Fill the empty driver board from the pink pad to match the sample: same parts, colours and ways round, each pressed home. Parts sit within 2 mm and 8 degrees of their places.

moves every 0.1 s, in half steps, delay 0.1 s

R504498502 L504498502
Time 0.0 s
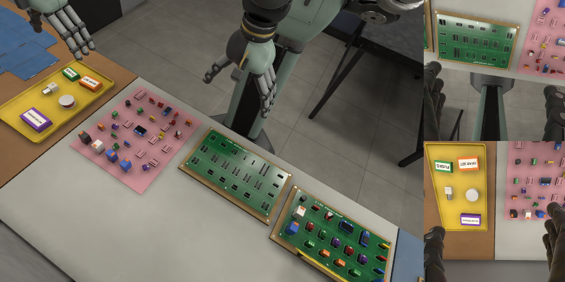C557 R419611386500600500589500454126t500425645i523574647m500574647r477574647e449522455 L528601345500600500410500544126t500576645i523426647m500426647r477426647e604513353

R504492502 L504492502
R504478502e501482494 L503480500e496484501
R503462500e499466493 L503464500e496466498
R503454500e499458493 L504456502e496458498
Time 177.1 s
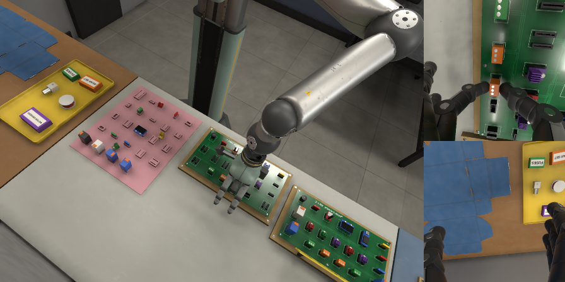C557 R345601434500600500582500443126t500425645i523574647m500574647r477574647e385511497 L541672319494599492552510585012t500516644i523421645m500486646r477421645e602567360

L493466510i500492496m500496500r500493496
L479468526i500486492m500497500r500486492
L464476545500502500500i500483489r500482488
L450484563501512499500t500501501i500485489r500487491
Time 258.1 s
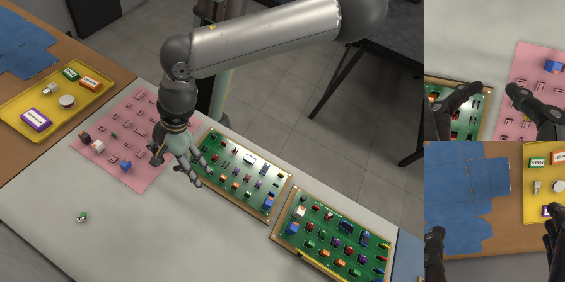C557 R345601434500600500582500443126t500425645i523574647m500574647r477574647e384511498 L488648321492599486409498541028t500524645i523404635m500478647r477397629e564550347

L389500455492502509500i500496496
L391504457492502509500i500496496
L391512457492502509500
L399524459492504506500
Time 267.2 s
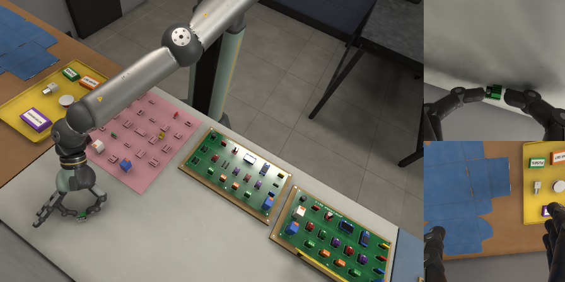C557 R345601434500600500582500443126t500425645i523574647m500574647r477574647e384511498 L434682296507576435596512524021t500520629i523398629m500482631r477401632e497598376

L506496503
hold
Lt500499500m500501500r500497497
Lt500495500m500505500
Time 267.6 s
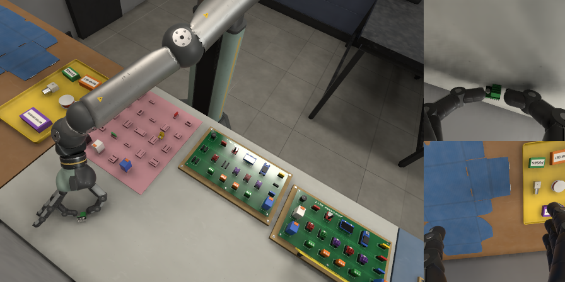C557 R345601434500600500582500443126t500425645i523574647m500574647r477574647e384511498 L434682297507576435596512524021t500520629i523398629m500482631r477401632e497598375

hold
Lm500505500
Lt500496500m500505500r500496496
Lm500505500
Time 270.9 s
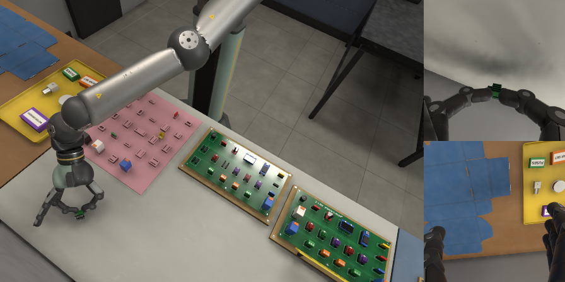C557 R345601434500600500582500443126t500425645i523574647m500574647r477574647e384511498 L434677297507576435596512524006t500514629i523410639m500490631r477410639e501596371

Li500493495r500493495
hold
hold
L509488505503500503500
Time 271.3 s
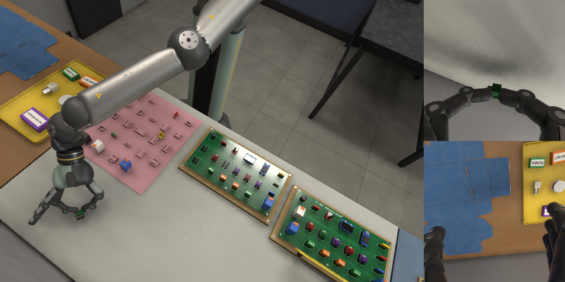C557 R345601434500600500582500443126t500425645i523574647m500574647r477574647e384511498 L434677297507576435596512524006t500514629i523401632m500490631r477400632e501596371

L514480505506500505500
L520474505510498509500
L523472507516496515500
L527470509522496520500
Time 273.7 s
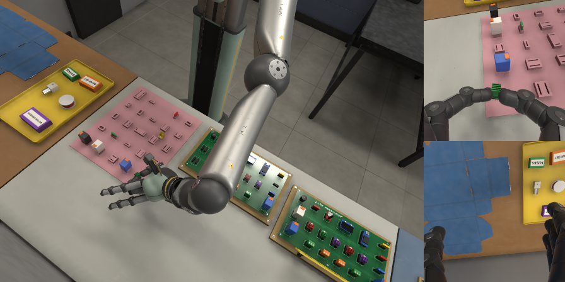C557 R345601434500600500582500443126t500425645i523574647m500574647r477574647e384512498 L470667320432558545563516576005t500514629i523401632m500491631r477400632e544594352

L510512512517498508500e482500502
L514518518517500508500
L511520515515500508500
L506520514512500505500
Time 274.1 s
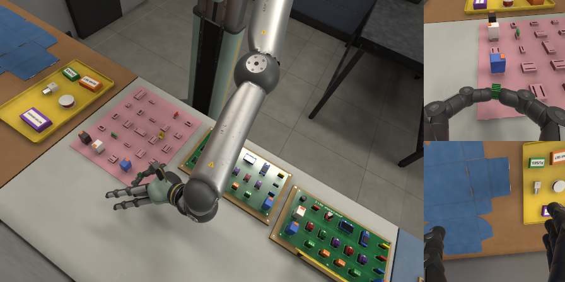C557 R345601434500600500582500443126t500425645i523574647m500574647r477574647e384511498 L471670322428548550562510578005t500514629i523401632m500491631r477400632e538593352

L503518511
L500512508
hold
hold
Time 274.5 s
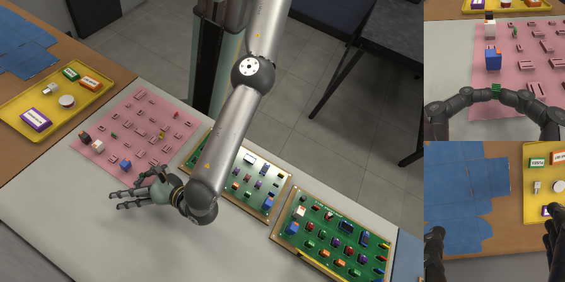C557 R345601434500600500582500443126t500425645i523574647m500574647r477574647e384512498 L471674323428545552562508578005t500514629i523401632m500491631r477400632e537597354

hold
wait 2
L500498503
hold
hold
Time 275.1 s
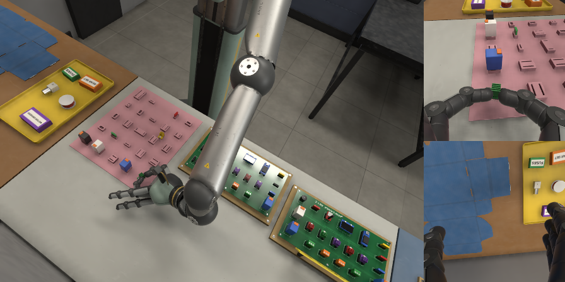C557 R345601434500600500582500443126t500425645i523574647m500574647r477574647e384512498 L471674323427545552561508578005t500514629i523401632m500491631r477400632e537597354

L502498504
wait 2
L503500503
L503506503
L502508504
L502508504
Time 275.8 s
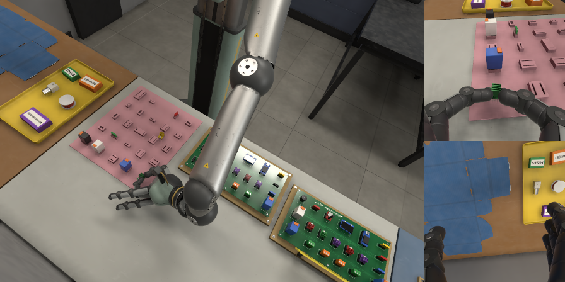C557 R345601434500600500582500443126t500425645i523574647m500574647r477574647e384512498 L471675323427545552561508578005t500514629i523401632m500491631r477400632e537597354

L502508504
L502506504
L502506504
L502504504
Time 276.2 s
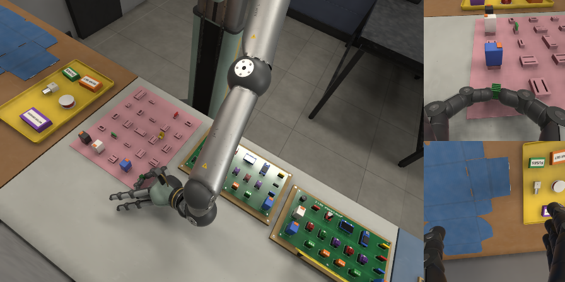C557 R345601434500600500582500443126t500425645i523574647m500574647r477574647e384512498 L471677323428545552562508578005t500514629i523401632m500491631r477400632e536599355

L502504504
L502496504
hold
hold
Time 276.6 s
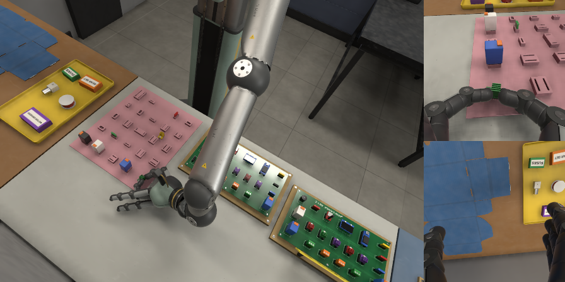C557 R345601434500600500582500443126t500425645i523574647m500574647r477574647e384512498 L471678323427545552562508578005t500514629i523401632m500491631r477400632e535599356

L503498503
hold
hold
Lt500498499i500498498m500504498r500498498
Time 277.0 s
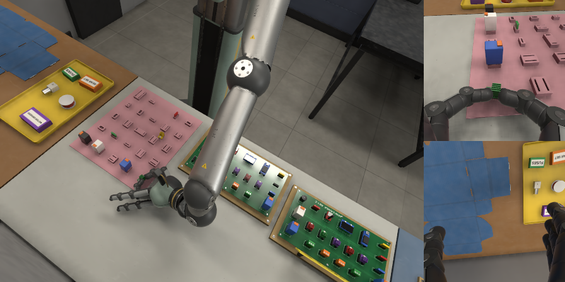C557 R345601434500600500582500443126t500425645i523574647m500574647r477574647e384512498 L471678323427545552562508578005t500514629i523401632m500491631r477400632e535599355

Lt500499500i500499500m500501500r500499500
Lt500501500m500499500r500501500
Li500501501r500501500
Lt500502500m500498500
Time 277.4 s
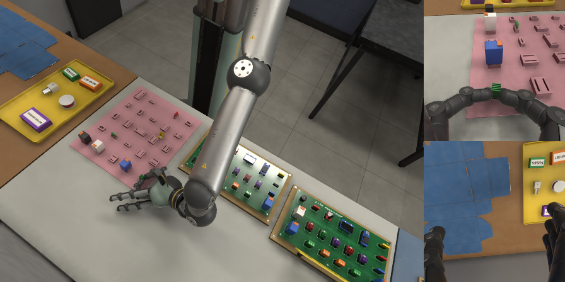C557 R345601434500600500582500443126t500425645i523574647m500574647r477574647e384512498 L471678323427545552562508578006t500514629i523400631m500490631r477401632e535599355

Lt500504500i500499499m500495500r500498499
Lt500507500i500497497m500492500r500497498
Lt500507500m500491500r500497498
Lt500504500i500496496
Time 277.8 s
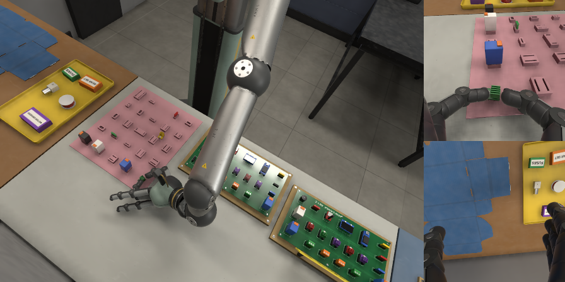C557 R345601434500600500582500443126t500425645i523574647m500574647r477574647e384512498 L471678323427545552562508578016t500518629i523401633m500485631r477398630e535599355

hold
Lm500499499r500499499
hold
hold
Lr500499499
Lr500498498
L502496504
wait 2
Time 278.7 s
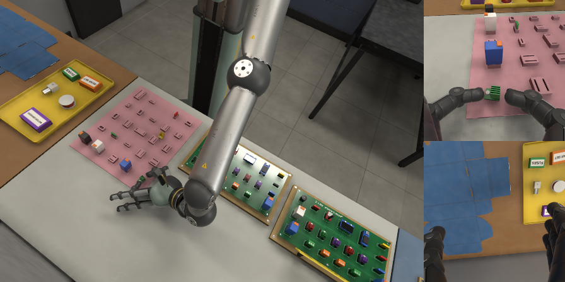C557 R345601434500600500582500443126t500425645i523574647m500574647r477574647e384512498 L471678323427545552562508578023t500521629i523401633m500480630r477399631e535599355

L503492503
L503488503
L503482503
L502478504
L502474504
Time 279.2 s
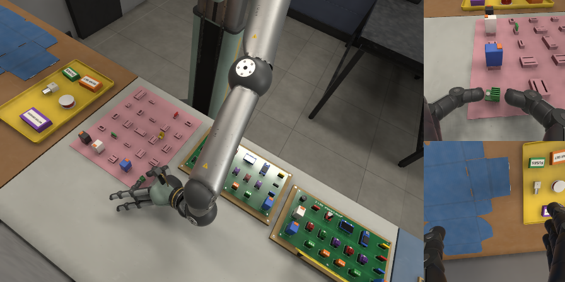C557 R345601434500600500582500443126t500425645i523574647m500574647r477574647e384512498 L471677323427545552561508578023t500521629i523401633m500480630r477399631e536598355

L502470504
L503470503
L502472504
L502482504
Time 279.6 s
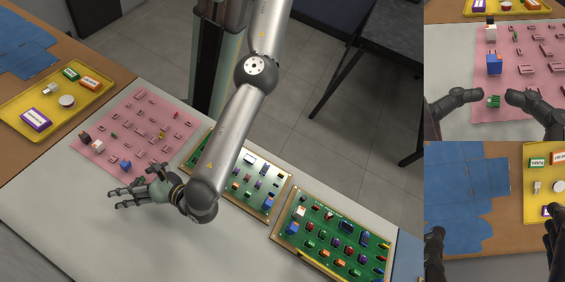C557 R345601434500600500582500443126t500425645i523574647m500574647r477574647e384512498 L471671323427545552561508579023t500521629i523401633m500480630r477399631e539595353

hold
hold
hold
Lt500506506m500494506
Lt500523516m500477516
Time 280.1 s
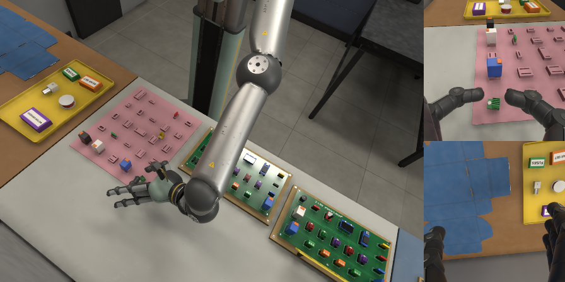C557 R345601434500600500582500443126t500425645i523574647m500574647r477574647e384512498 L471669323427545552561508579023t500521629i523401633m500480630r477399631e540594352

Lt500540517m500458517
Lt500545511m500453510
Lt500536502
Lt500522498m500483498
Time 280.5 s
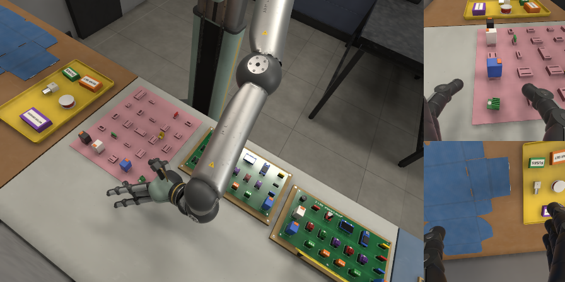C557 R345601434500600500582500443126t500425645i523574647m500574647r477574647e384512498 L471669323427545552561508578077t500546646i523401633m500451648r477399631e540594352

hold
hold
L503492506480510504500t500499499m500501499r500498498
L502488507462520506500t500495500m500505500e543486488
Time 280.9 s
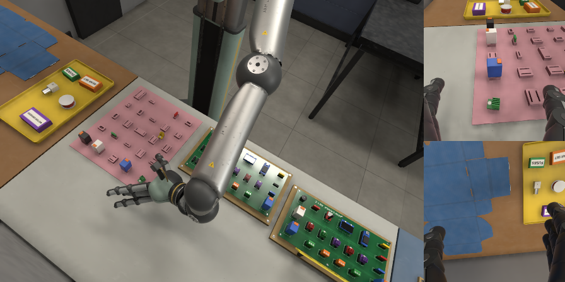C557 R345601434500600500582500443126t500425645i523574647m500574647r477574647e384512498 L471669323427545552561508578126t500575645i523401633m500427647r477399631e540594352

L503482506452526508500t500492500m500508500e570484486
L504480504448530507500t500490500m500510500e569482487
L503480503444536505500t500490500m500510500
L499480504442542507500t500491499m500510499
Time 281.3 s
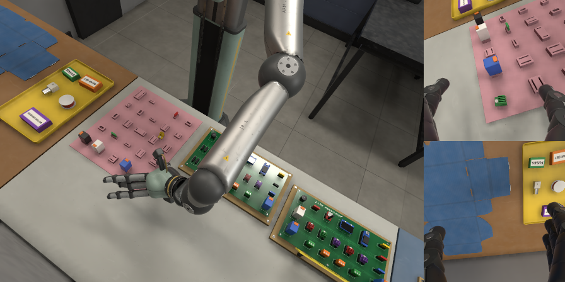C557 R345601434500600500582500443126t500425645i523574647m500574647r477574647e384512498 L471666323434558548573534559115t500567645i523401633m500435647r477400631e553591350

L496480504441548505500t500493499m500511499
L499482504439552501500t500494500m500511500
L499484504441558500500t500494500m500511500
L499482504441566500500t500493500m500511500
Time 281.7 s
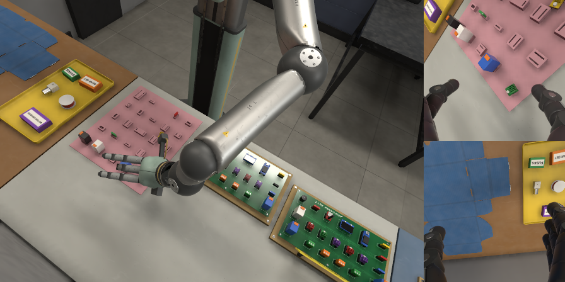C557 R345601434500600500582500443126t500425645i523574647m500574647r477574647e384512498 L471663323447576538584553510093t500558645i523401633m500448646r477400631e560583348

L499484504443570497500t500492500m500512500
L499486504446576494500t500491500m500512500
L497486506450582492500t500491500m500512500e451450491
L497488506454584491500t500491500m500512500e450452492
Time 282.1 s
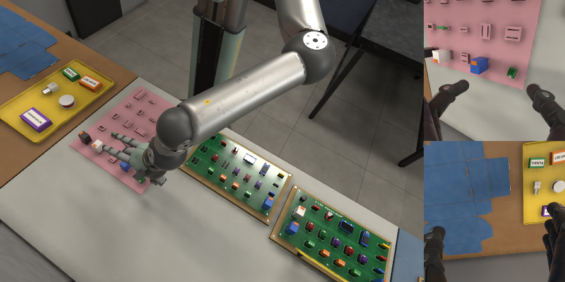C557 R345601434500600500582500443126t500425645i523574647m500574647r477574647e384512498 L471661324466591524572542445072t500551645i523401633m500461647r477400631e556574346

L499490504460586488500t500491500m500512500e442446498
L499492504463588485500t500491500m500512500
L497492503468590484500t500491500m500511500
L500500506474594481500t500490500m500505500
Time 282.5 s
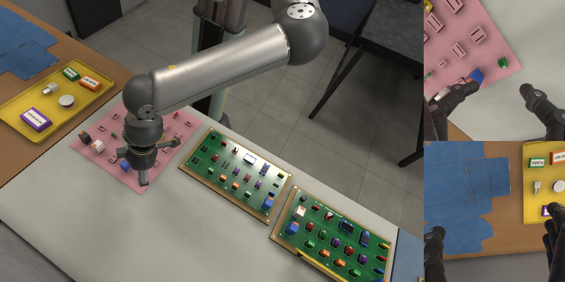C557 R345601434500600500582500443126t500425645i523574647m500574647r477574647e384511498 L470659324485598509523512403049t500542645i523401633m500475647r477400631e546562345

L500498503481592482500t500489500m500504500
L500500503486590482500t500488500
L501502501492590485500t500487500
L501504501497590489500t500496499i500496497m500505499r500498498
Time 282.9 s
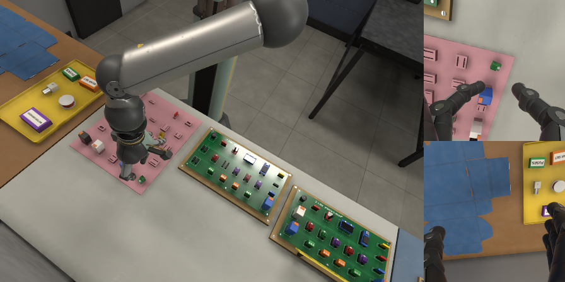C557 R345601434500600500582500443126t500425645i523574647m500574647r477574647e384511498 L470659324501600498455499411032t500531645i523401633m500481647r477400631e534556347

L501504501500588494500t500489496i500499499m500518493r500500499
L503506503504586496500t500497500i500497497m500499500r500498498
L504508501504582496500t500498500m500499500e489500503
L501510501504578496500t500492498i500502501m500506498r500498498e490510502
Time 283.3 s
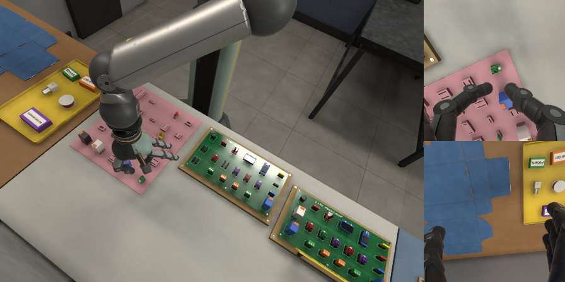C557 R345601434500600500582500443126t500425645i523574647m500574647r477574647e384511498 L470660324505600495409503459012t500521644i523400631m500491643r477402633e529553349

L503512503504578496500t500499501i500498499m500495502r500496496e490510502
L501510501504574498500e493510502
L503512500504568498500r500494494e499518499
L504512501503564497500e494512500
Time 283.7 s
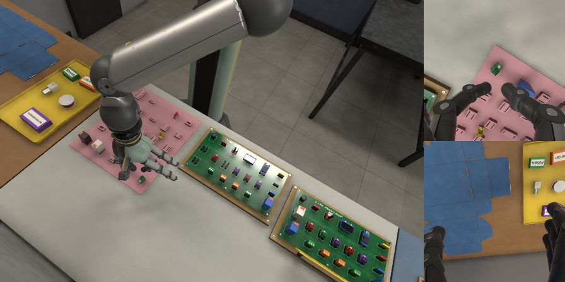C557 R345601434500600500582500443126t500425645i523574647m500574647r477574647e385512498 L470663324505600495401506515015t500519644i523398630m500486646r477402633e528554349

L504512501503558497500r500494494e490506502
L501514501503552497500r500496496e490514502
L503514500501542499500e493516502
L503512503501532499500
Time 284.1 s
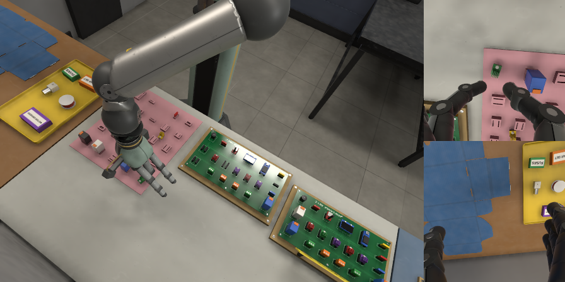C557 R345601434500600500582500443126t500425645i523574647m500574647r477574647e384511498 L470665324505600495416507553020t500520645i523397629m500482647r477401632e528556349

L504510501501518499500
L501510501
L501510501r500496496
L501508501
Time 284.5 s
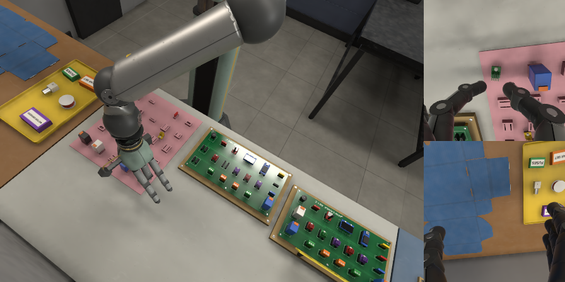C557 R345601434500600500582500443126t500425645i523574647m500574647r477574647e384511498 L470669324506600495428508569020t500520645i523397629m500482647r477402633e527557349

hold
hold
Lr500496496
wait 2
Lr500494494
L503500500
hold
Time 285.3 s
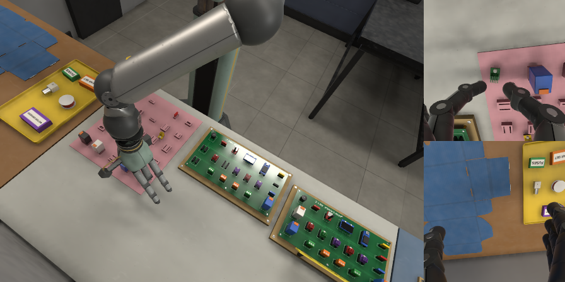C557 R345601434500600500582500443126t500425645i523574647m500574647r477574647e384511498 L470670324506600495428508569020t500520645i523397629m500482647r477402633e526558349

L503500500r500496496
hold
hold
L504508501500500503500
L506520500
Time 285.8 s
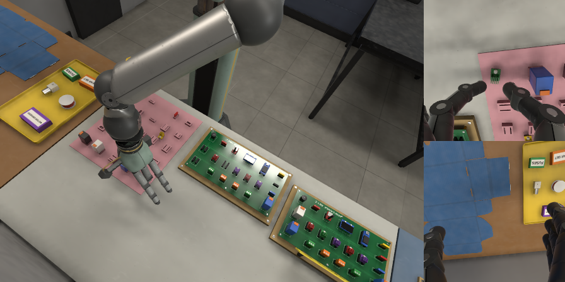C557 R345601434500600500582500443126t500425645i523574647m500574647r477574647e384511498 L470670324505600494428508569020t500520645i523397629m500482647r477402633e526558349

L506524497r500496496
L503522497
L503518500
L501512501
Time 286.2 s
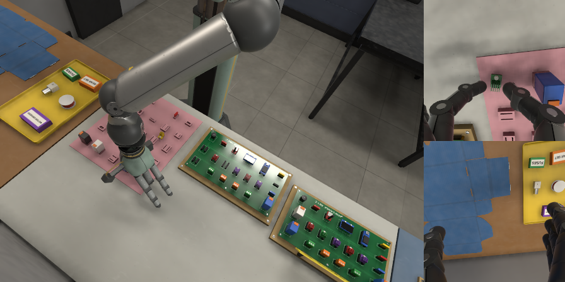C557 R345601434500600500582500443126t500425645i523574647m500574647r477574647e384511498 L471675323504600495428507569020t500520645i523397629m500482647r477402633e526562349

L503506503r500496496
hold
hold
hold
Lt500496500m500504500
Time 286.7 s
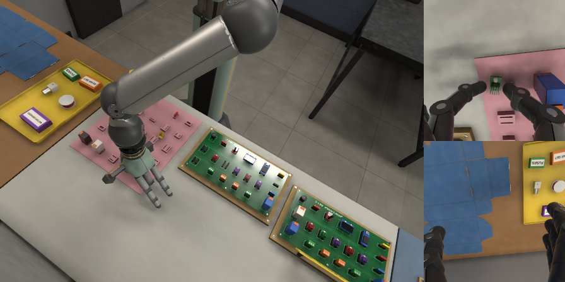C557 R345601434500600500582500443126t500425645i523574647m500574647r477574647e384511498 L471677323504600495428507569020t500520645i523397629m500482647r477402633e526563349

Lt500494500m500506500
hold
Lt500494500m500506500
Lt500494500m500506500
Lt500496498m500506497
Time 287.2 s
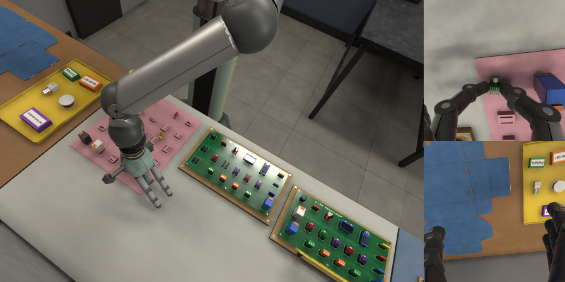C557 R345601434500600500582500443126t500425645i523574647m500574647r477574647e384511498 L471677323504600495428507569010t500515645i523397629m500487647r477402633e526563349

Lt500489495i500505504m500518491r500498498
Lt500481490i500506505m500529483r500501501
L503496500t500479489i500506505m500532481r500504503
L503492500t500479489i500506505r500505504
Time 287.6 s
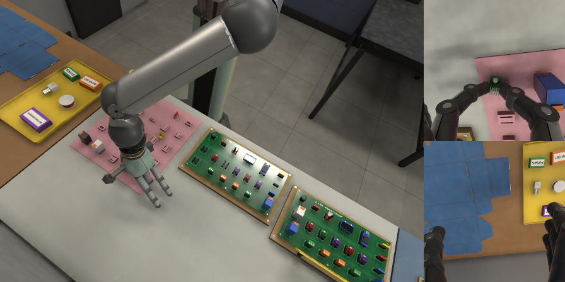C557 R345601434500600500582500443126t500425645i523574647m500574647r477574647e384511498 L471677323504600495428507569006t500513645i523400632m500489646r477403634e526563349

L503486500i500506505r500505504
L503480503i500507505r500505504
L506472503500488500500i500507504
L514466502500466500500i500506504
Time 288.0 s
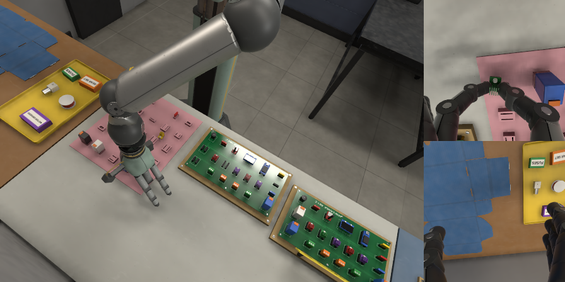C557 R345601434500600500582500443126t500425645i523574647m500574647r477574647e384511498 L471675323504600495428507569006t500513644i523407637m500489646r477409638e527561349

L526462505500440500500i500507504
L541462508500418500500i500507504
L556468513501408501500
L569476514500406500500
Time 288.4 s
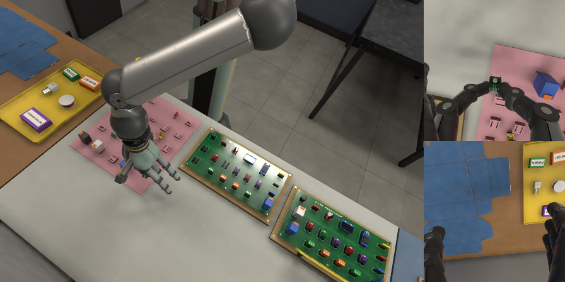C557 R345601434500600500582500443126t500425645i523574647m500574647r477574647e384511498 L475668324506600496409507541006t500513644i523414641m500489646r477412641e534559347

L577482516500402500500i500504502
L579488518500402500500
L579494518501402501500e584510501
L579498518501402501500e582506505
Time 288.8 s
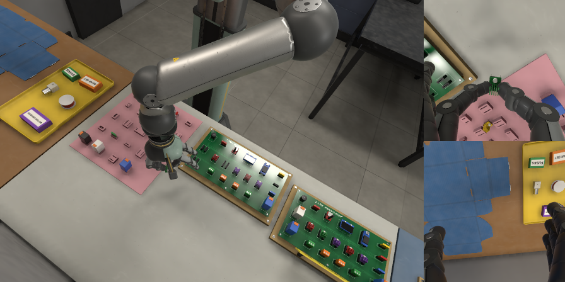C557 R345601434500600500582500443126t500425645i523574647m500574647r477574647e384511498 L491663328506600501408506462006t500513644i523420644m500489646r477413641e552561345

L580498516501402501500
L579498518500402500500
L580500519500402500500
L579498518501404501500
